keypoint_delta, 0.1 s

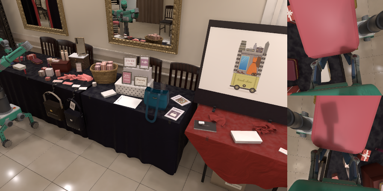R -1673 1078 2712, -24 96 13, 47 0 88, 44. L -1856 1078 2808, 24 96 -12, -46 0 -89, 44. Base. Camera 1345, 0 52 85, 100 1 0

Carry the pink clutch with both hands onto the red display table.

R495499500503499505498499497 L499499499506498503502498495 B499500500
